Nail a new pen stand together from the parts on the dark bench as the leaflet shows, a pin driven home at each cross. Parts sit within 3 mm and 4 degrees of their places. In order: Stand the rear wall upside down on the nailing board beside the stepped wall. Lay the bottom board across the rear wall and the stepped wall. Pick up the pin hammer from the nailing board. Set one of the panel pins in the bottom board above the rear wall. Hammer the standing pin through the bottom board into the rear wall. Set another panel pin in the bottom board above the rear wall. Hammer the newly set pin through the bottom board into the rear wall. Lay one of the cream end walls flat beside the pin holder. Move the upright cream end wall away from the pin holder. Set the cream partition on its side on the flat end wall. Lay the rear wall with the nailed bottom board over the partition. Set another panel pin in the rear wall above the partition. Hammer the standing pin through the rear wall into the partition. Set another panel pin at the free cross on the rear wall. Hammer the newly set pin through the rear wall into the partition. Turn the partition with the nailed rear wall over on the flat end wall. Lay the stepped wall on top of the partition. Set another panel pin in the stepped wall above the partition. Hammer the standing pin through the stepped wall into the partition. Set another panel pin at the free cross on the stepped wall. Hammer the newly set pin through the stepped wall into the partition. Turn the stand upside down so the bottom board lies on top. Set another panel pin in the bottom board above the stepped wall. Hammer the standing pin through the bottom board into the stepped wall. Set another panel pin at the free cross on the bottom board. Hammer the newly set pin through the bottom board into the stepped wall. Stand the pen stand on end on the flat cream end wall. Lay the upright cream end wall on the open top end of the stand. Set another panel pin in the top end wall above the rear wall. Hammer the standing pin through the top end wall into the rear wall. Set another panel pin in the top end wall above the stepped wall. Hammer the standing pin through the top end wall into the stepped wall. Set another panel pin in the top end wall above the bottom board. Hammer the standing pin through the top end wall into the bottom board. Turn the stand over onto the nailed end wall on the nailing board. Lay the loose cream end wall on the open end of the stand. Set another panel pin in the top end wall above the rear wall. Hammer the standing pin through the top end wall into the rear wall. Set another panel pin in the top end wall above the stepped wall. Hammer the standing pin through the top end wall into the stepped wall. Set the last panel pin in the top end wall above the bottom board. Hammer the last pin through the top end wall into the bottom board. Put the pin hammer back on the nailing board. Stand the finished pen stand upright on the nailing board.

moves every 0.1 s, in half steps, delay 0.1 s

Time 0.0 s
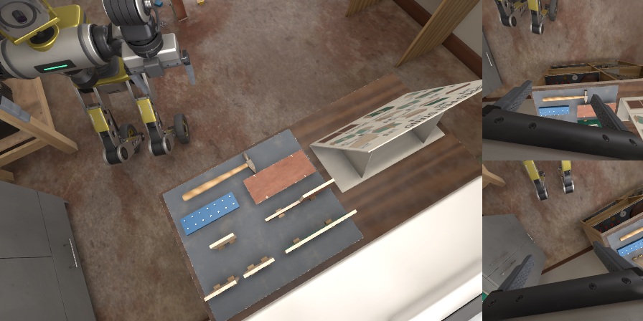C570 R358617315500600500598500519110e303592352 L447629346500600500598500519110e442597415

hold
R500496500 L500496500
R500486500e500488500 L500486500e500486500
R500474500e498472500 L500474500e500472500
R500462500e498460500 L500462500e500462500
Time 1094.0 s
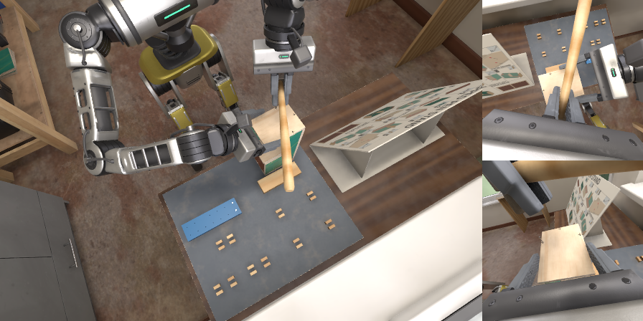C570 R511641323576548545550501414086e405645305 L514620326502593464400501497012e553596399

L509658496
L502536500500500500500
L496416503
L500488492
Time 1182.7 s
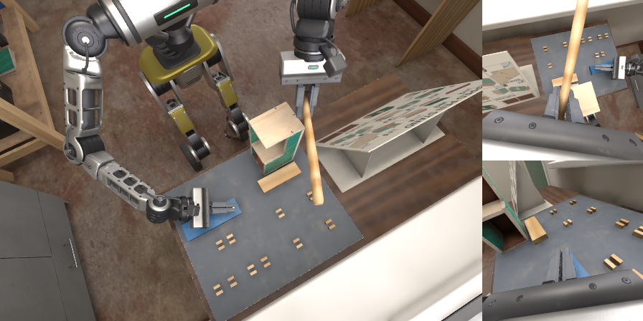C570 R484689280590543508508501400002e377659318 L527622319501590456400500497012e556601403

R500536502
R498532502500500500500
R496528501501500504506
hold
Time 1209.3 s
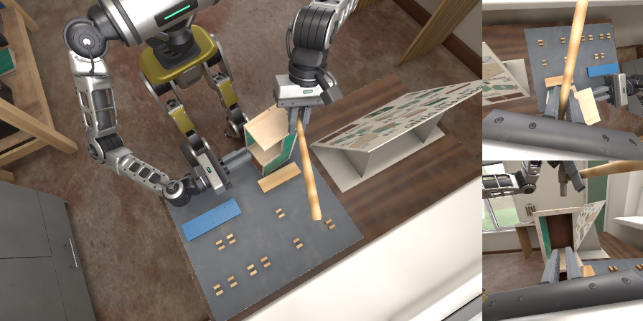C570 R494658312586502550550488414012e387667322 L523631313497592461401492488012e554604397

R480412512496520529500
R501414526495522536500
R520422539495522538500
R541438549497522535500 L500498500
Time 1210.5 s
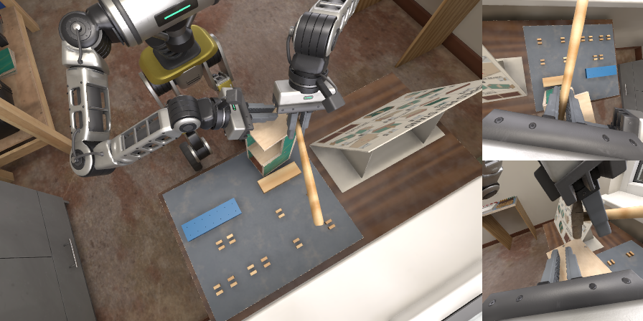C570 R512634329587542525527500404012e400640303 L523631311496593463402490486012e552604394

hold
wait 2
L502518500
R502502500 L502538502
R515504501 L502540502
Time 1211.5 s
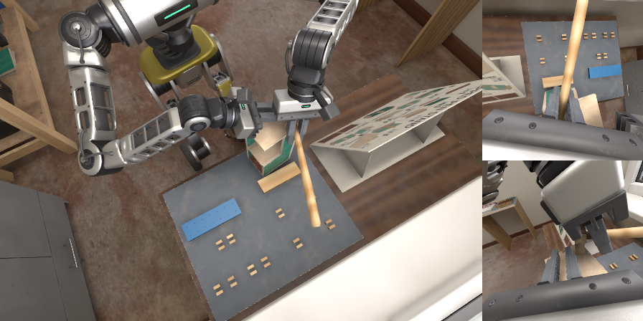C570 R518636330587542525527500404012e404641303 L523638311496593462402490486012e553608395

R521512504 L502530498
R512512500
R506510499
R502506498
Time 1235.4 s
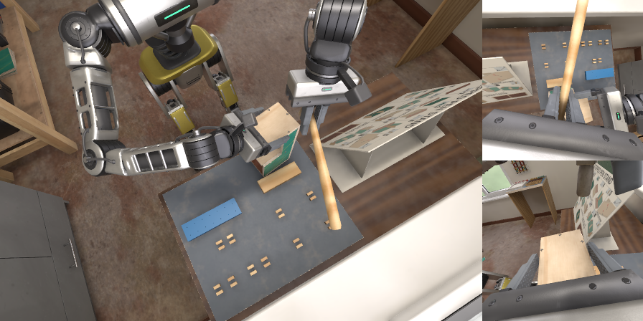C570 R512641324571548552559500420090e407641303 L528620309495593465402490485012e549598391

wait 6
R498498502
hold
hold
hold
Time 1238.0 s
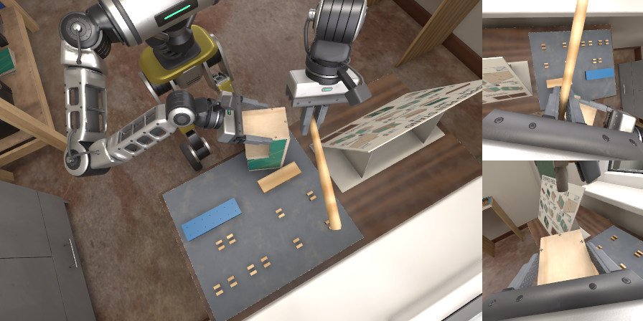C570 R509641324587548507508500400086e396641303 L528620309495593465402490485012e549599391

hold
hold
R500502500
R500504500500500500522
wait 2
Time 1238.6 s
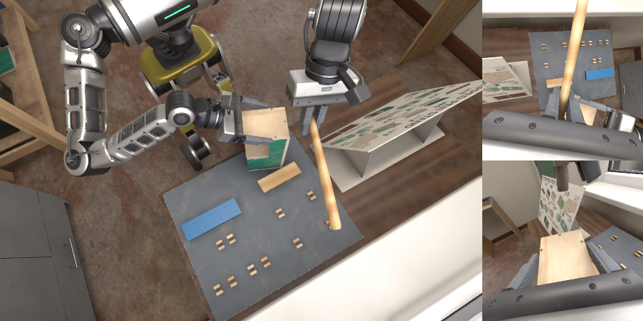C570 R508641325587548507508500400103e396641303 L528620309495593465402490485012e549598391

hold
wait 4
R496498501
R477490498
R456482497
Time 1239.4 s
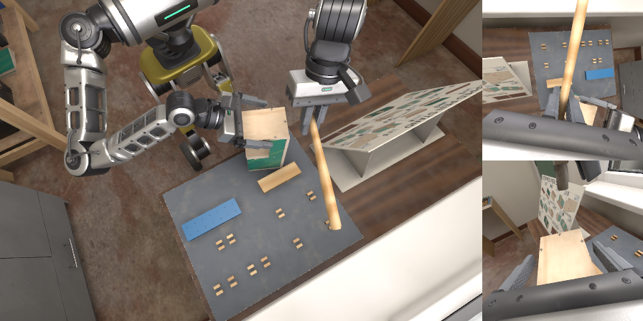C570 R508641325587548507508500400108e396641303 L528620309495593465402490485012e549599391

R429484494
R414490489500498500500
R421502475505488493500
R445512460509476484500
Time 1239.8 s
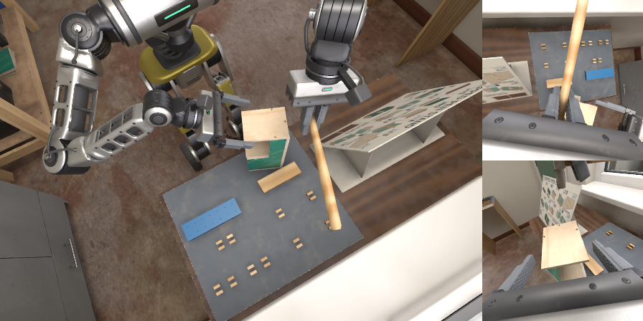C570 R495638323587548507509500400108e381638303 L528620309495593465402490485012e549599391

R487516446510470478500
R521514441509468474500e524558516
R537516441511466471500e569586517
R537518441512464471500e589576515
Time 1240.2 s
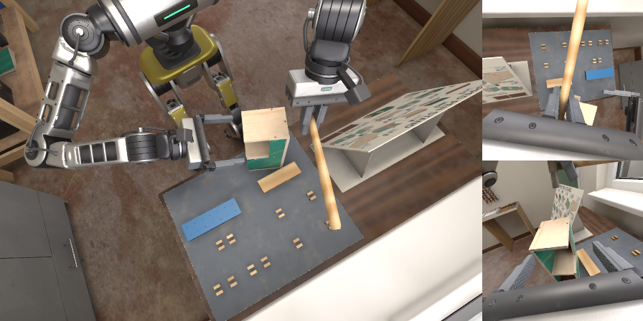C570 R490641313590534528528504404108e372642308 L528620309496593465402490485012e549599392

R537516441512462471500e605550505
R536516448511466473500
R536518456507470476500
R533520463506474478500
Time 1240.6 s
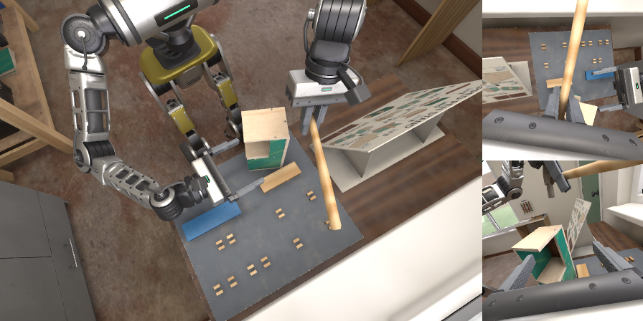C570 R498645301583512554554504416108e393654310 L528621309496593465402490485012e549599391

R533522479505480485500
R533524501503490493500
R525520511502498498500
R512510508
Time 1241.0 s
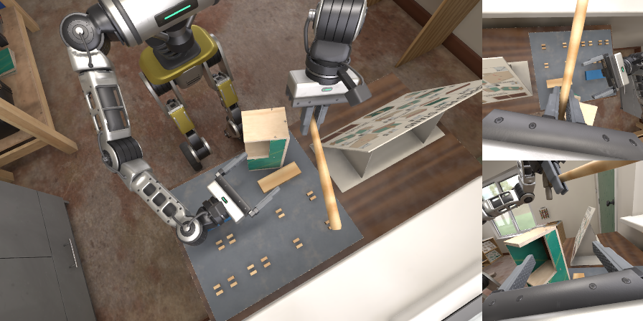C570 R505649297575500566566500425108e412652310 L528620309495593465402490485012e549599391

hold
hold
hold
R517500513 L485504505498496498500
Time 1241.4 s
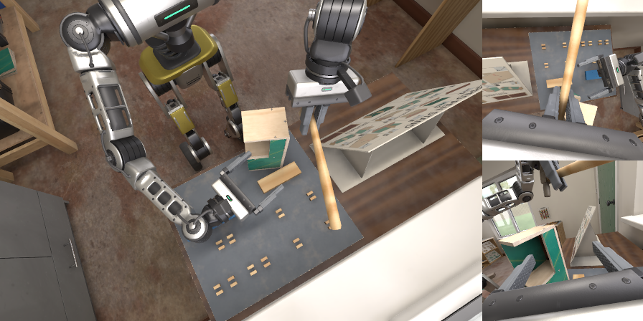C570 R507650298575500566566500425108e413652310 L528620309495593465402490485012e549599391

R534500528 L467512509497492495500
R547500539 L455516511494490491500
R549502541 L449518510494490489500
R551502543 L447518511494490491500
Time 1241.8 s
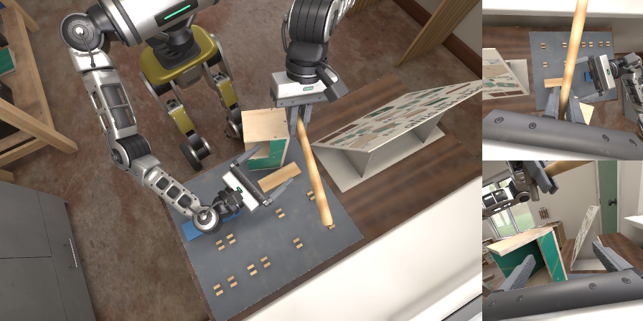C570 R514650304575500566566500425108e416653312 L521623310502592461402494480012e549599392

R549500541 L447518513494490491500
R537500533 L455516511494492493500
R528500525 L465512509494494493500
R520500518 L480506504497496496500
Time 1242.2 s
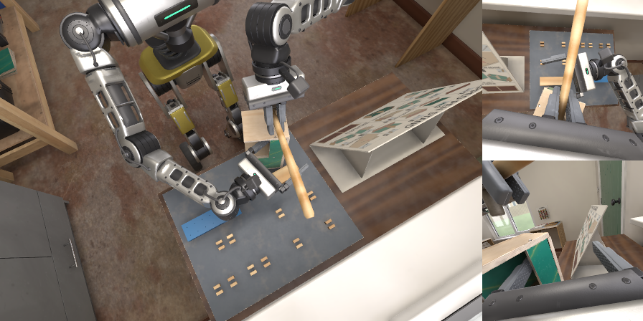C570 R523651312575500566566500425108e421654315 L511627312511590458404499473012e548599390

R517500513
R510500508
hold
hold
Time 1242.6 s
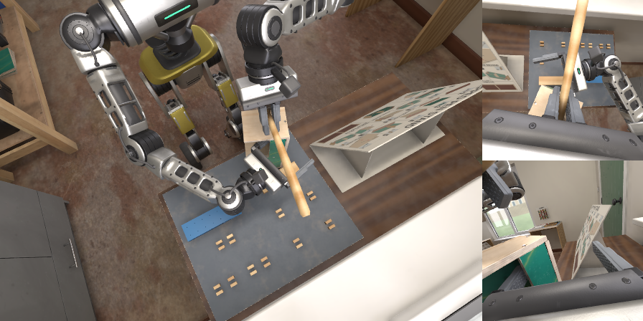C570 R526651314575500566566500425108e424654316 L509628313512590457404500472012e547599389

hold
R500500500
L500502500
R503498505498500502500 L500516500
R506498509 L498534500
L500542502
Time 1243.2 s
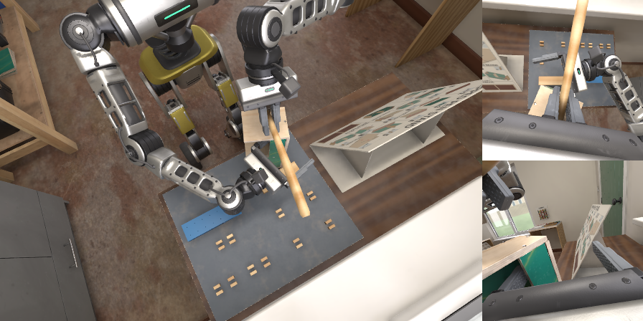C570 R527651314575501566566500425108e424654316 L509629313512590457404500472012e547600389

L500540500
L500530500
L498518500
L500516500
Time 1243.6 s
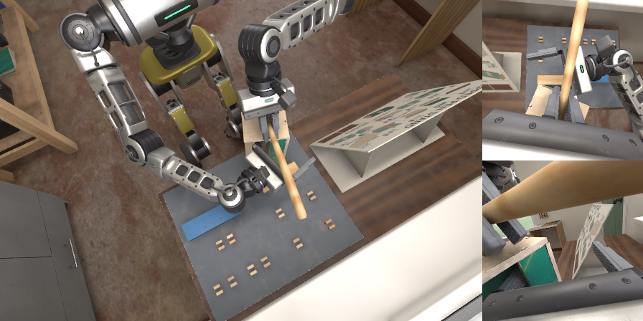C570 R527650315575501566566500425108e424654316 L509637313512590457404500472012e548604390

L500524500
L500534500
R502502500 L502540500
R504502499 L502542500
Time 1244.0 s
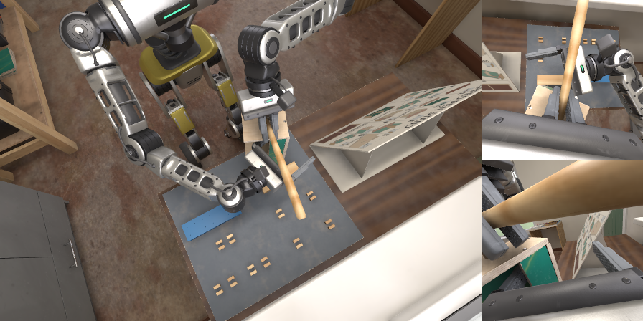C570 R527650315575501566566500425108e424654316 L509638313512590457404500472012e548604389

R508502498
R510502498
R510500498
hold
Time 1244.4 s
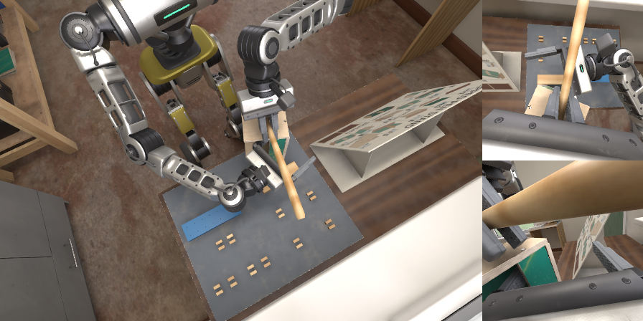C570 R527650316575501566566500425108e425654316 L509638313513590458404500472012e548604389

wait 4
R505500497
R505500495
hold
hold
hold
R507502494
hold
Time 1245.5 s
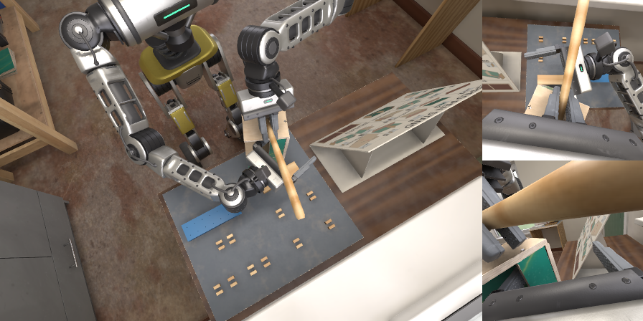C570 R528650316575501566566500425108e425654316 L509638313513590457404500472012e548604389

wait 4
R507498494
R509496494
R509494494
R507494494
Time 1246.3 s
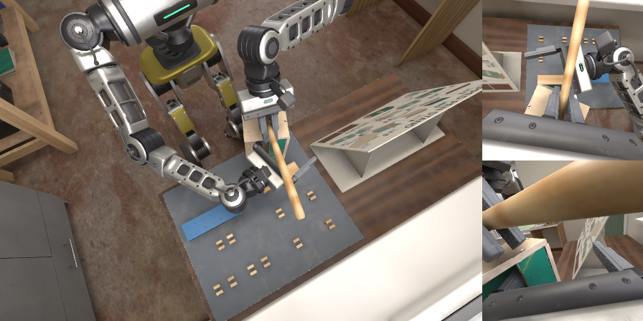C570 R528650315575501567567500425109e425653316 L509638313513590458404500472012e548604389

R507494496
R507492496
R507492496
R507492496
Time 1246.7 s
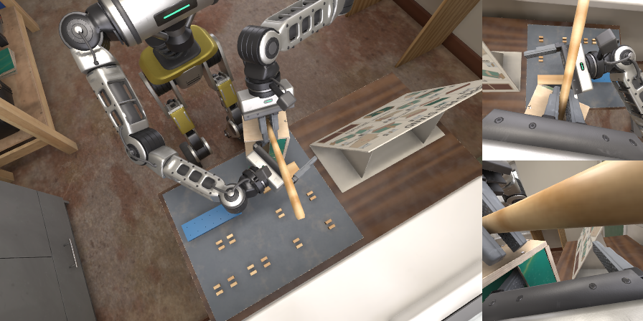C570 R528649315575501567567499425108e425653315 L509638313513590458404500472012e548604389

R508494498
R508494498
hold
L502542498498500500500
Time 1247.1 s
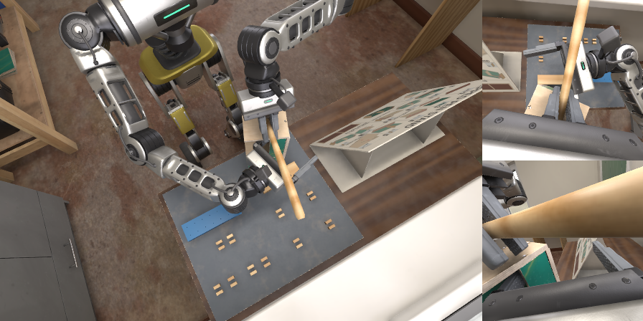C570 R528648315575501567567500425108e425653315 L509638313513590458404500472012e548604389

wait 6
R508500500
hold
hold
R506500501
hold
hold
R509500502
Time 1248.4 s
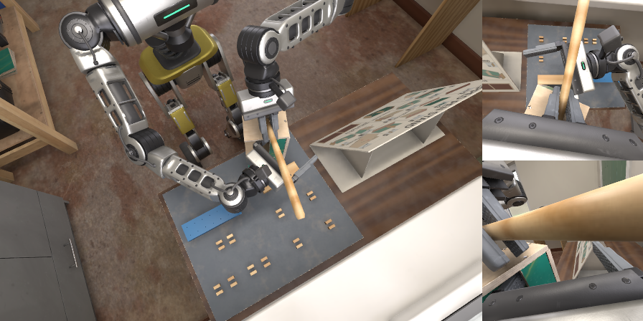C570 R528648315575501566566499425108e425653315 L509638313513590458404501472012e548604389

R507500503
hold
hold
hold
R507500505
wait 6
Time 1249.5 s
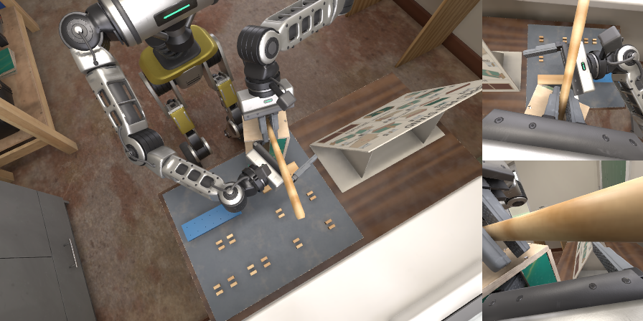C570 R528647315575501566566500425108e425653315 L509638313513590458404501472012e548604389

R503500504
R497498505
R497498505
hold
R504504497
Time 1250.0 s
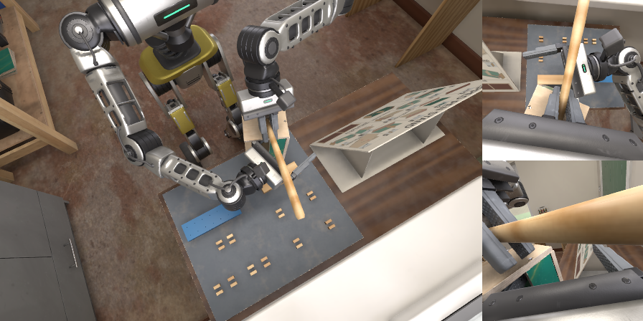C570 R527647317575501566566500425108e423654315 L509638313513590457404500472012e548604389

R507504496
R510504498
R510502500
hold
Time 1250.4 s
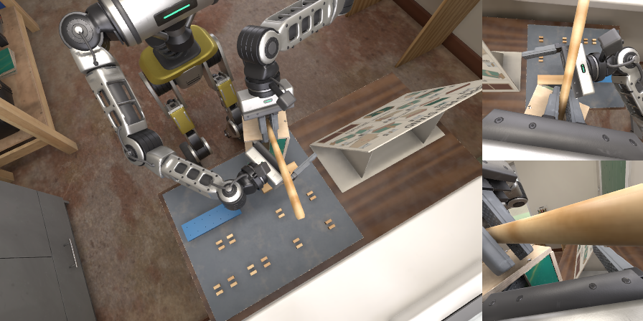C570 R527647317575501566566500425108e424654315 L509638313513590458404500472012e548604389

R508502498
hold
hold
R502502498
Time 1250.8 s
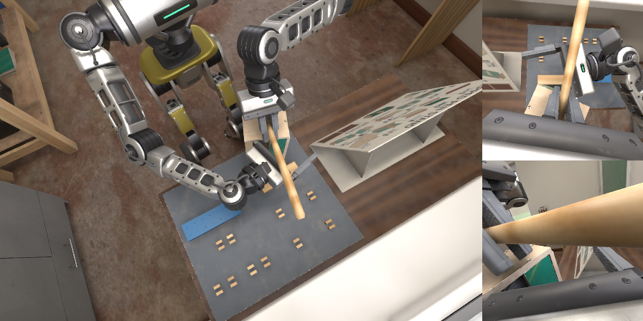C570 R528647317575501566566500425108e424653315 L509638313513590458404501472012e548604389

R497502496
R497504495
R499504494
R503502495500500500500
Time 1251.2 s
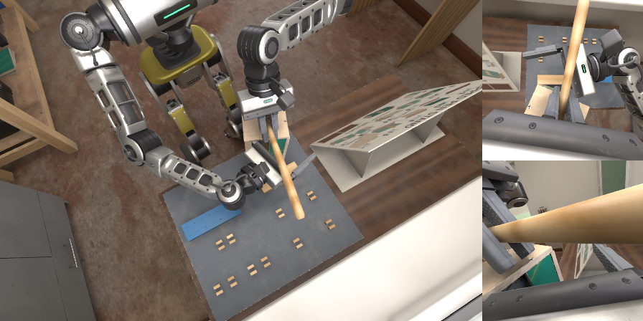C570 R527647316575501566566500425108e423654315 L509638313513590457404500472012e548604389

R507502496
R510502498
R510504498
hold
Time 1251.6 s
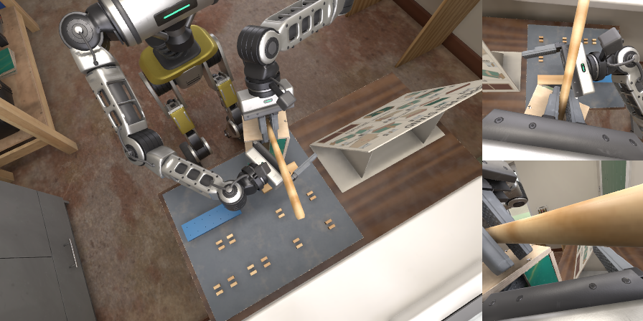C570 R528647316575501566566500425108e424653315 L509638313513590457404500472012e548604389

hold
hold
R502502498
R497502496
R497504495
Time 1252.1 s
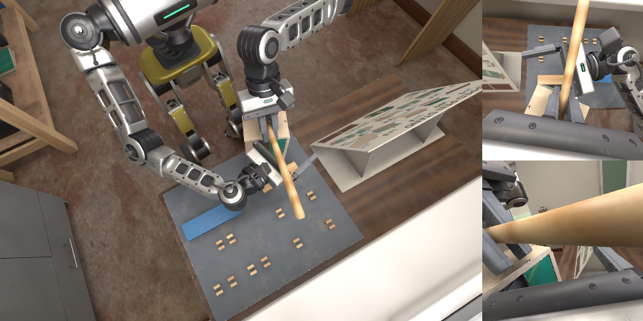C570 R528647316575501566566500425108e424653315 L509638313513590457404500472012e548604389

R498504492
R505502495
R507502496
R510504498
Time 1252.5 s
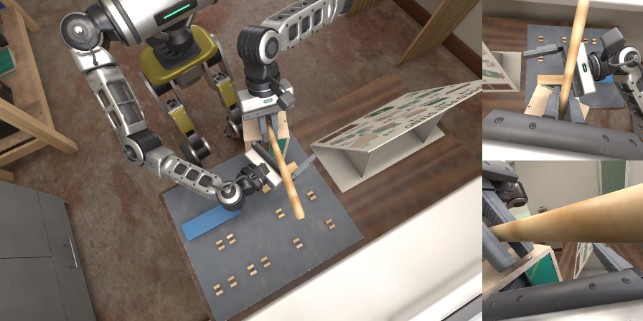C570 R527647316575501566566500425108e424653315 L509638313513590457404500472012e548604389

R509504496
hold
hold
R501502496
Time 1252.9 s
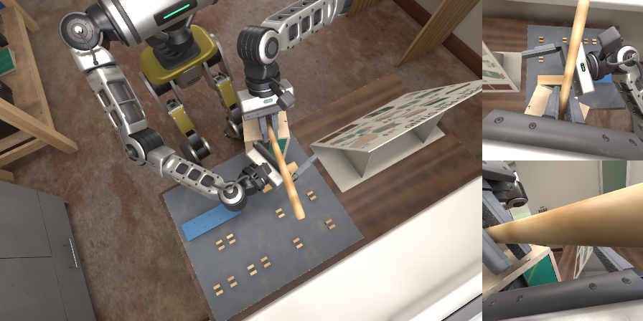C570 R528647316575501566567499425109e425653315 L509638313513589457404501472012e548604389

R497502495
R496504493
hold
R505504495
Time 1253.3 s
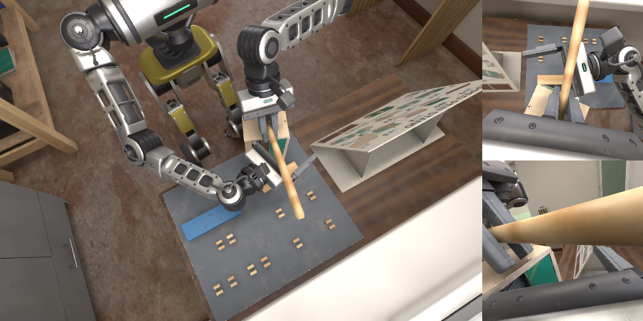C570 R527647316575501566566500425108e424653315 L509638313513590457404500472012e548604389

R507502496
R510502498
R510502498
hold
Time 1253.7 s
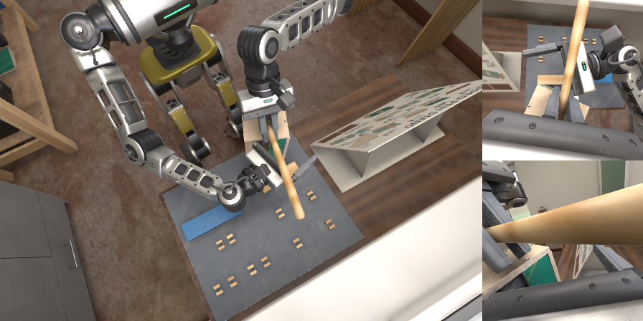C570 R528647315575501566566500425108e425653315 L509638313513590457404500472012e548604389

hold
R502504500
R496504499
R497504496
